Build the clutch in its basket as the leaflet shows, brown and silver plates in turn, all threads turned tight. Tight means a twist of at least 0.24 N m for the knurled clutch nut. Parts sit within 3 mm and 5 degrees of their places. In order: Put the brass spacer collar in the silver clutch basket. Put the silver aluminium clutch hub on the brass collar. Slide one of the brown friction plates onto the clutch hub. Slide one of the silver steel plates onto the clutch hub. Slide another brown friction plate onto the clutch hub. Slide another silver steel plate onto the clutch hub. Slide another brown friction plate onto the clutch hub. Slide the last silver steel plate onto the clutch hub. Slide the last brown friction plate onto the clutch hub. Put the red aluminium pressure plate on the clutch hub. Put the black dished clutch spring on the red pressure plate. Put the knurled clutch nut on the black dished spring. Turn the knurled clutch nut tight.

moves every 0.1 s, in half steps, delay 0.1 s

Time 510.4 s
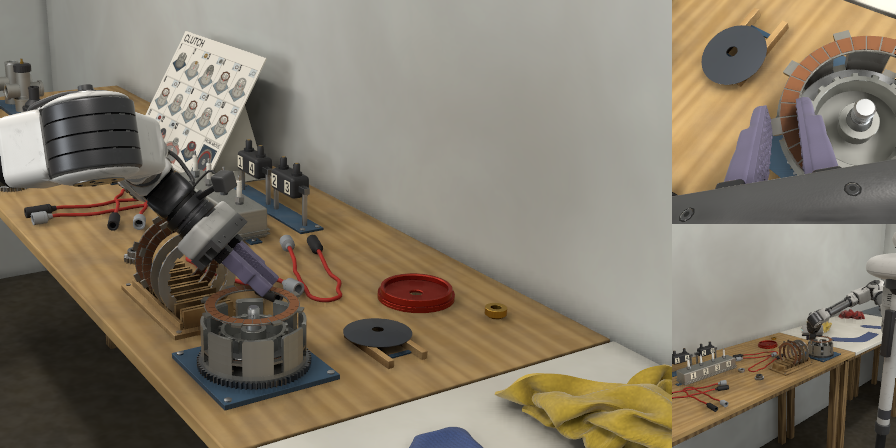C519 R479636581574564481475500403021e437565508

R503524499
R502518501500502500510
R500510500
hold
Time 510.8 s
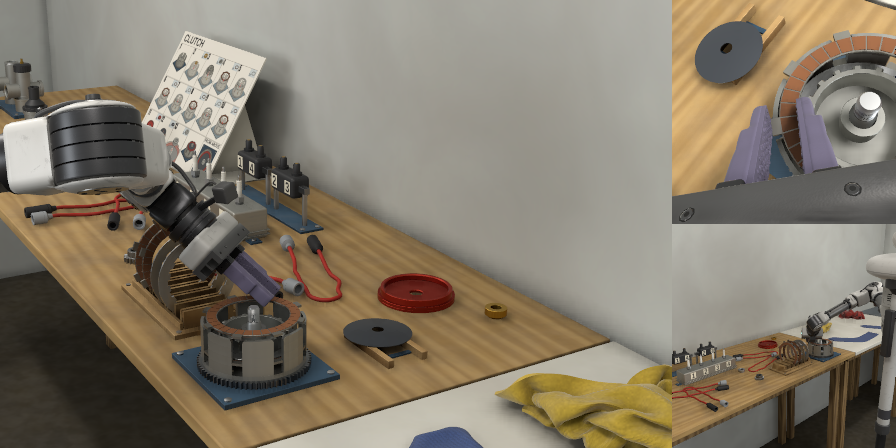C519 R480640581574564480473500404021e438568510

hold
R500500500
hold
hold
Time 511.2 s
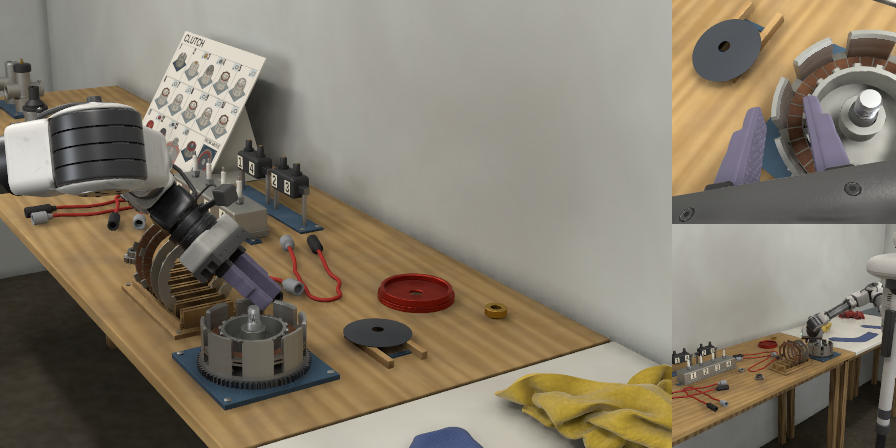C519 R480641581574564480473500404031e438568509

hold
R488482504509502506500
R475466507517506516500
R461458512534512533500
R449466518547518549500
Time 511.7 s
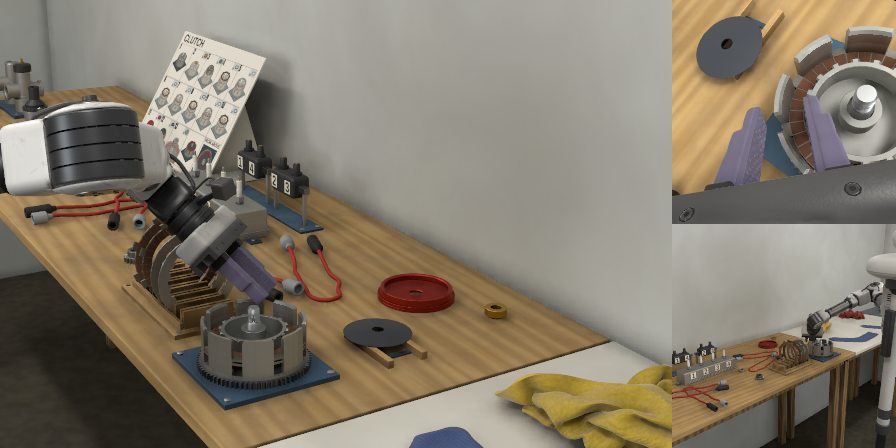C519 R476636582569571483470506405031e436567504

R442478522553524560500
R439488523554528565500e486560443
R439500523550530568500e489568457
R439504523547532571500e490578461
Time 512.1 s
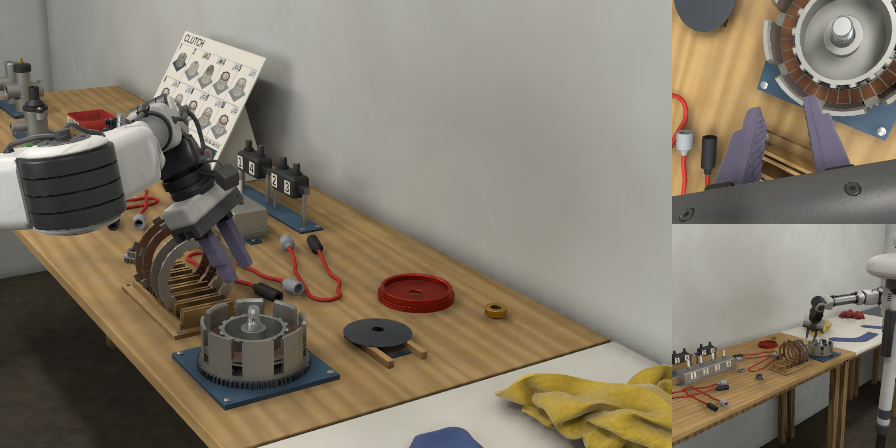C519 R464632586533594505448522417031e433578493

R439508523543532576500e492588471
R442508522538532578500e489594478
R444506521533530578500e488592487
R449500518529528578500e488586493
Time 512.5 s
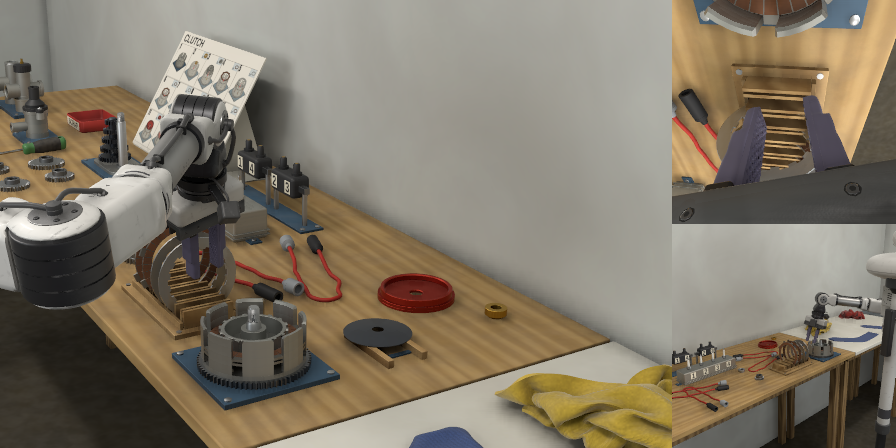C519 R452634591486594530422509437031e431595488

R459494516521522567500e490570498
R471492512514516551500e493548501
R484494508508508529500e495530502
Re497514501
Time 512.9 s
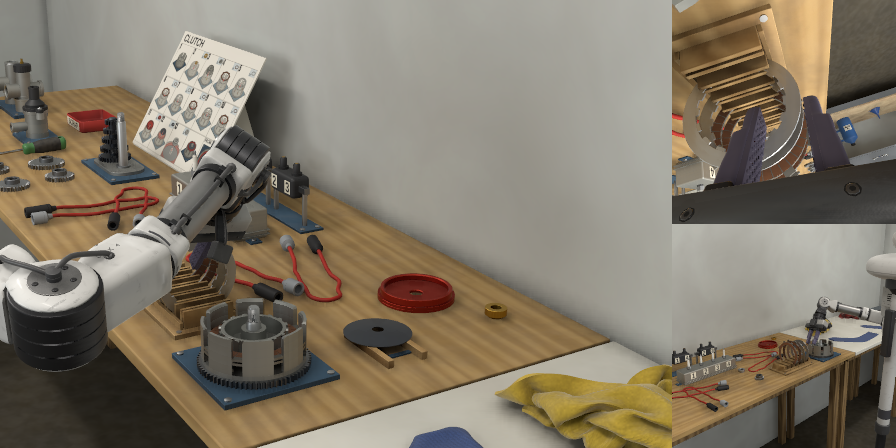C519 R445633594455576547416482449031e430606488

hold
hold
hold
R490516509498500499500
R481530516
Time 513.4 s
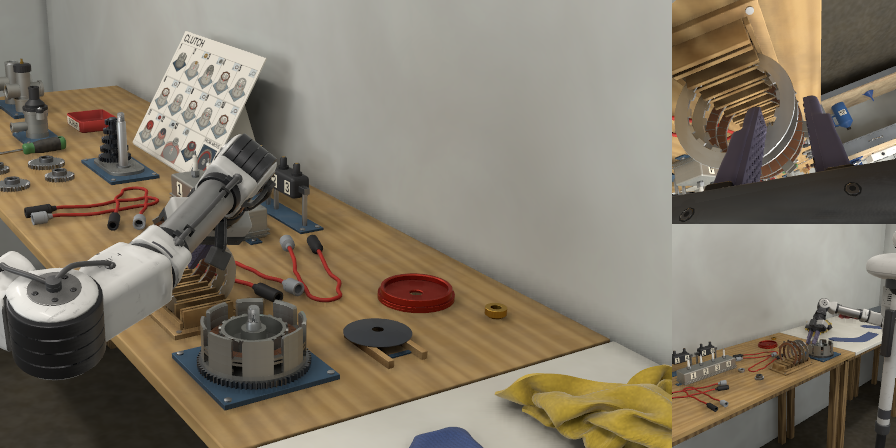C519 R444633594454575547416480449031e430607488

R476540523
R478536521499502502500
R482530519
R487520512500500500477e501504503
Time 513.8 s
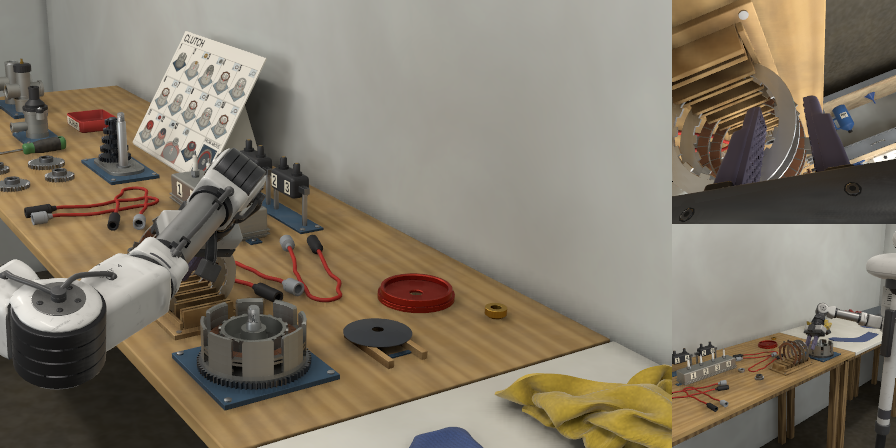C519 R440639598454575547416480450031e430611490

R493512508
R499504504
hold
hold
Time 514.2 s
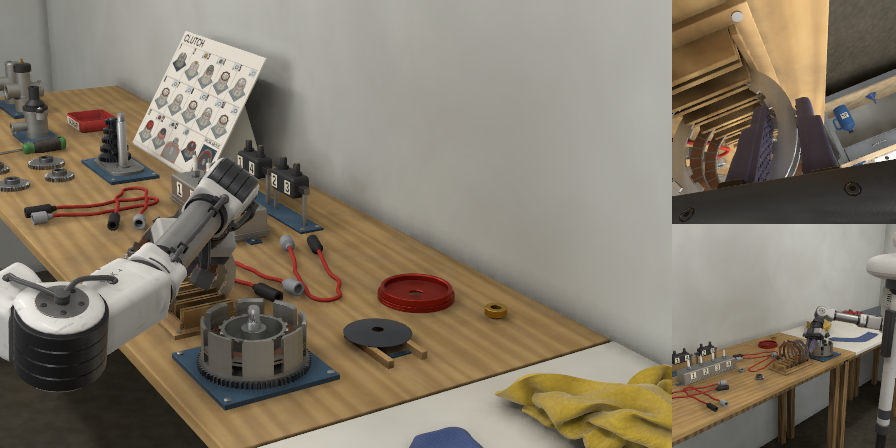C519 R438642600454575547416480450017e430611490

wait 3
R500476500
R503454499501500498500
R508444490503494486500
R519452480507488473500e498466484
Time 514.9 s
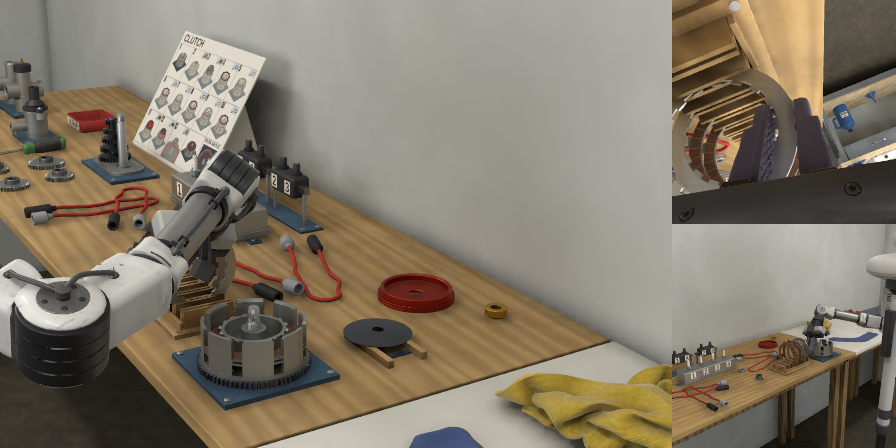C519 R439637599454576547416480449017e431608490

R535464462512476455500e489466470
R548474450513468441500
R553486444512462432500
R555492444510462428500e466492452
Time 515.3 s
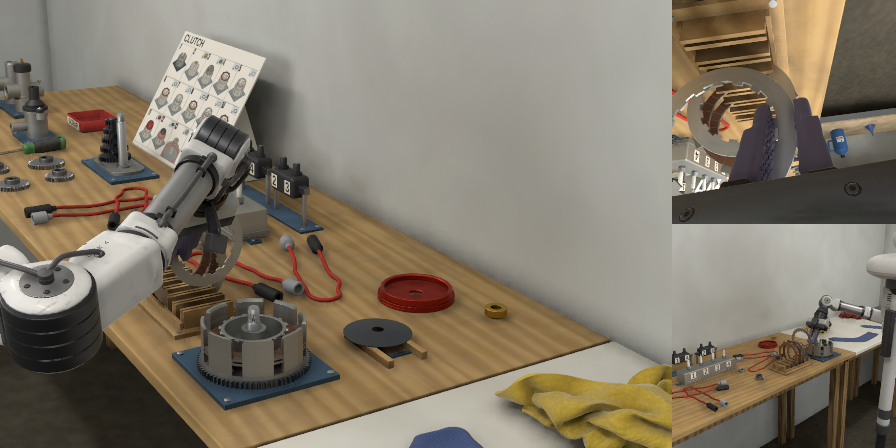C519 R446630592473584547425512435017e427603483

R554498446505460429500e464492451
R553500448499458428500e463496453
R553502450495458427500e459502453
R551500449492458428500e454504453
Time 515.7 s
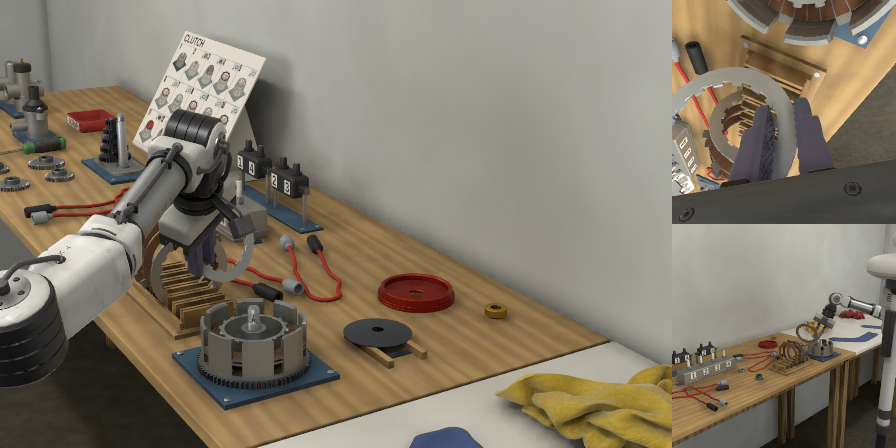C519 R457630581503589546462543418017e420603473

R551502449487460430500e455500456
R551502449483460430500e452504455
R553504448478462431500e449506456
R553504448476462430500e447508461
